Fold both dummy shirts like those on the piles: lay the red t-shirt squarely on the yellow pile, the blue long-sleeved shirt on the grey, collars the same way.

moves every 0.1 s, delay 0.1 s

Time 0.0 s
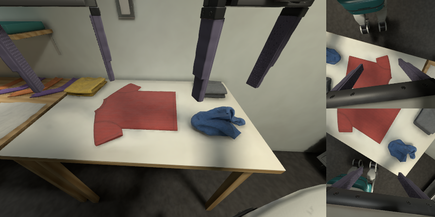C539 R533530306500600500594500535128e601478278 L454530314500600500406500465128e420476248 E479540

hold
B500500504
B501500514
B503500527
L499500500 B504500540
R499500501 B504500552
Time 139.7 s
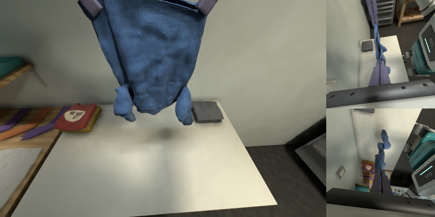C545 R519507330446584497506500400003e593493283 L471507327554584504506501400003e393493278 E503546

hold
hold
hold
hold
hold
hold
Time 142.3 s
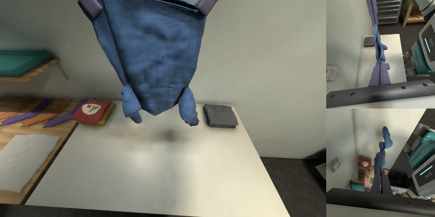C545 R519507330446584497506500400003e593493283 L471507327554584504506501400003e393493278 E503546

hold
hold
hold
hold
hold
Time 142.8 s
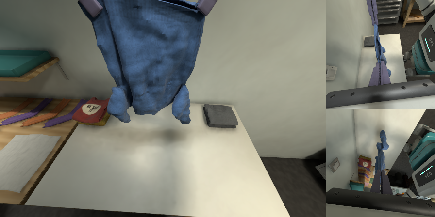C545 R519508330446584497506500400003e593493283 L471508327554584504506501400003e393493278 E503546

hold
hold
hold
hold
hold
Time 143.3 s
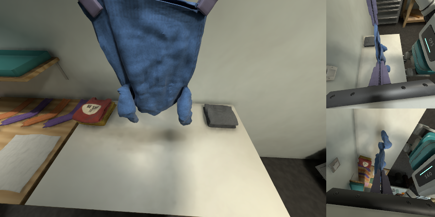C545 R519508330446584497506500400003e593493283 L471508327554584504506501400003e393493278 E503546

hold
hold
hold
hold
hold
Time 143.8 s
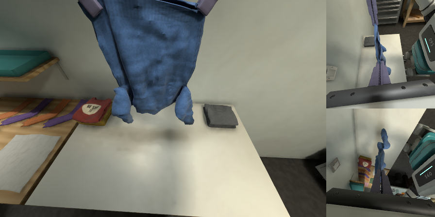C545 R519507330446584497506500400003e593493283 L471508327554584504506501400003e393493278 E503546

hold
hold
hold
hold
hold
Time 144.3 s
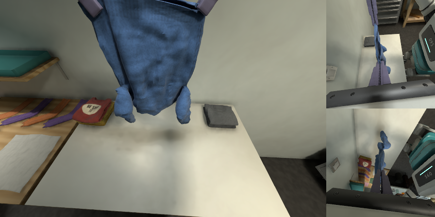C545 R519507330446584497506500400003e593493283 L471508327554584504506501400003e393493278 E503546

hold
hold
hold
hold
hold
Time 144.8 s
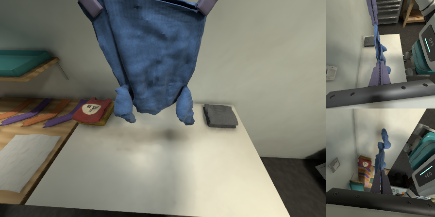C545 R519507330446584497506500400003e593493283 L471508327554584504506501400003e393493278 E503546

hold
hold
hold
hold
hold
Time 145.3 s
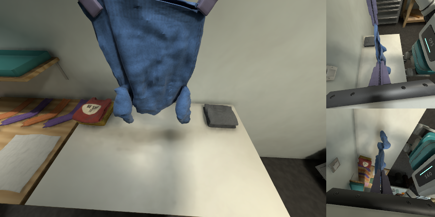C545 R519507330446584497506500400003e593493283 L471508327554584504506501400003e393493278 E503546

hold
hold
hold
hold
hold
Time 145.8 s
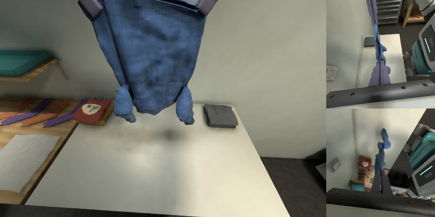C545 R519507330446584497506500400003e593493283 L471508327554584504506501400003e393493278 E503546

hold
hold
hold
hold
R502500481497501500500 L502500483497500500500
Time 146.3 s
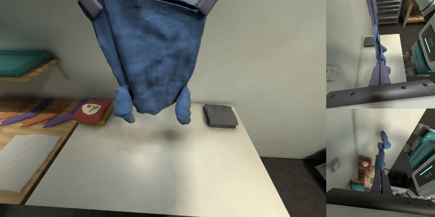C545 R519507330446584497506500400003e593493283 L471508327554584504506501400003e393493278 E503546

R505501463495501501500 L504501466495501499500
R506501456495502501500 L505501459494501498500
R506502458494502501500 L504501461494501499500
R505503461493501501500 L503503465493501499500e491502490
R505504463493501501500 L504504467493502499500e491502490
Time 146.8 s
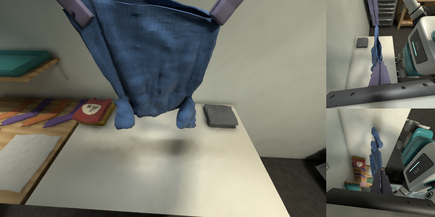C545 R522509309444582490503490401003e606496275 L473509307556583495505490401003e387495272 E503546

R505505463494501501500 L504504468493502499500
R505505465494501501500e518505485 L504505469494501499500
R504506468493501501500e516505485 L503506471494501498500
R504507470493502501500 L503506472493501498500
R504507472493502501500 L503507475493501499500
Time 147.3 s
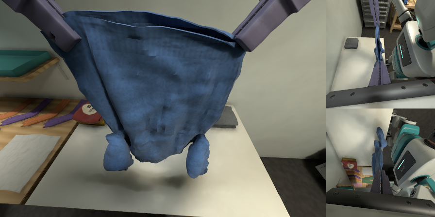C545 R524512290442580483500479402003e616499267 L475512291558580484502479402003e382498268 E503546

R504507474494501501500 L503508477494502499500
R503508476494501501500 L503508478494502499500
R503509478494501501500 L502509480493501499500
R503509480493501501500 L502509482493501499500
R503510483493501501500 L502509484494501498500
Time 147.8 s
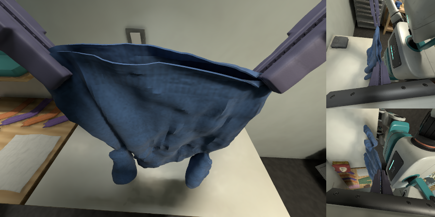C545 R526516277440576475498468405003e622504262 L477516279558577473500467405003e379502267 E503546

R502510485494502501500 L501510487494501498500
R502510487494502501500 L501510488494501499500e496505497
R502510489494501501500 L501510490494501499500e497504498
R502511492494501501500 L501510492494501499500
R501511495494502501500 L500511496493501498500
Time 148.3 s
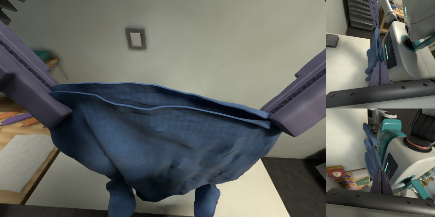C545 R527522271437571469496457410003e626510258 L477522273560572464497457410003e376505266 E503546

R501511497494501501500 L499512498494501499500
R500513499 L500513499496501499500
R500515500499500500500 L500514500499501500500
R501517501e504505495 L500517502
R501519502 L500519503
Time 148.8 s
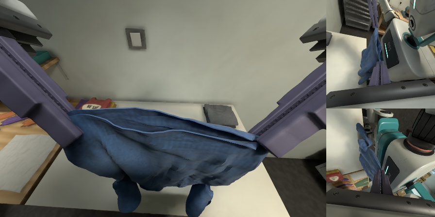C545 R527530270436569466495452412003e629514257 L477530273560569459495452412003e375510267 E503546

R500520503 L500521503
R500522504 L500522504
R501522505 L499522504
R501522505 L500521505e498505499
R501522507502500498500 L500521507501500501500e500502501
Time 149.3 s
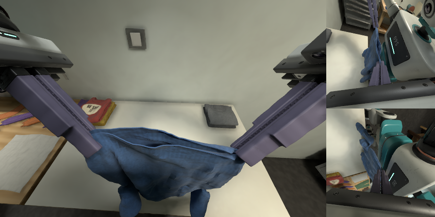C545 R527542272436569466495452412003e630518256 L478542275560569459495452412003e374514267 E503546

R501522510503499497500 L500521511503501502500
R501522514503499497500 L500522514504502503500
R501522519503499497500 L501523518504501503500
R501522522503499497500 L501523522503501503500
R501522524503498497500e493499513 L501522524503501503500
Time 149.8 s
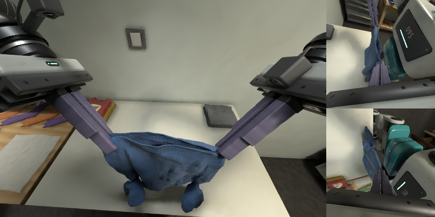C545 R527554281440574468495457410003e628520261 L478554283555574461495457410003e376515272 E503546

R502523525504498496500 L501523525504501503500
R502523525504499496500 L501523525504501503500
R502524525503500497500 L501523525504501502500e509499512
R502524526503500498500 L501524526503500501500
R501525527503500499500 L501524528503500501500
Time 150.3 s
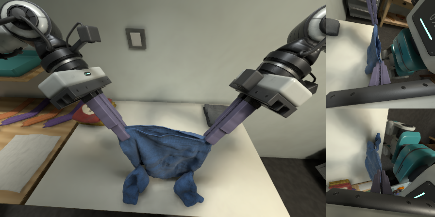C545 R528567295445579471495462407003e624522268 L479567297552578465495462408003e381515279 E503546

R501525529503500499500 L501525529503500501500
R502525530503500498500 L502525530503500501500
R502525531503500498500 L502525531503500501500
R502525532503500499500e489504514 L501525531504500501500
R502525531503500499500 L501525531504500501500
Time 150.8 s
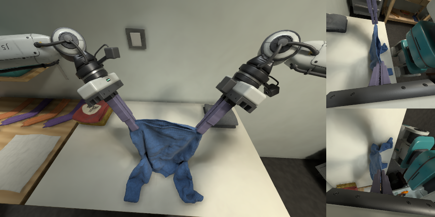C545 R529581311447581474495467406003e619525276 L480581313550581469495467406003e388520288 E503546

R502525530503499498500 L502525531503500501500e515505515
R502525530504500498500 L502524530503500501500
R502524530505500498500 L501524529505500502500
R501524529506500498500 L501524528507500501500
R501524528507500498500 L501524529508500501500
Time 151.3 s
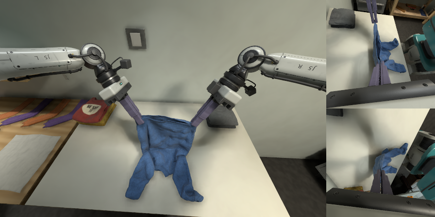C545 R530595327450584480495474404003e612530284 L480595330548584474495474404003e395524295 E503546

R502524528507500499500 L501524529507500501500
R502523528507500499500 L502524528507500501500
R502523528507500498500 L502523528507500501500
R501522527507500498500 L501522527508500501500
R501522527507500498500 L501522527508500501500
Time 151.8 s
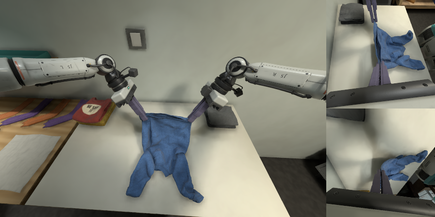C545 R531608343452587490495486401003e606536289 L481608345546587485494486401003e402530300 E503546

R502521526507500498500 L501521526507500501500
R502520525507501498500 L501519526507500501500e513507507
R502518524507501498500 L502518524507500501500
R501517524507500498500 L501517523507499501500
R501517524507500498500 L501517523507499501500
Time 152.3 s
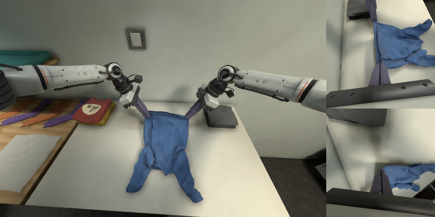C545 R532618356456590501495499400003e599541293 L482619359545589496495498400003e409536304 E503546

R501516523507501498500 L501516524508500501500
R501515522507501499500 L501516523507500501500
R502515521507500499500 L501515522507499501500
R502514522507500498500 L501514521507500501500
R501513521507500498500 L501513521508500501500
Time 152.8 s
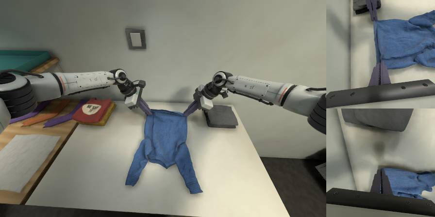C545 R532627369458590512495511401003e593546296 L483627371543590507494511401003e416542306 E503546

R501512520507500498500 L501512520507499501500
R501511518507501498500 L500511518507499501500
R501507512 L501507511
L500502504
hold
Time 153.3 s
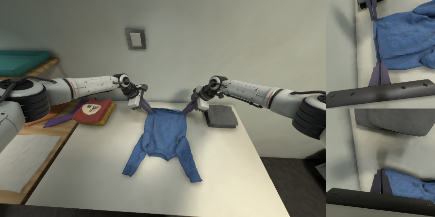C545 R533632376460590520494520402003e589549297 L483632378542589516495520402003e419545307 E503546

hold
hold
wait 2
R499485492499499501500 L499484493499501500500
R499469485497499502500e517478496 L499469485498501499500
R499462482497500502500 L498462482497500499500
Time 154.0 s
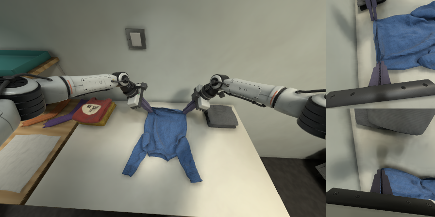C545 R532625373459589519495518402003e593544296 L483625375542589514495518402003e415540306 E503546

R498464482497500502500 L498465482497500499500
R498466482496499501500 L499465483497501499500e485475493
R498465483497499501500 L499465483497501499500
R498464483498500501500 L498465483497500499500
R499465483498500501500 L498465483497500499500
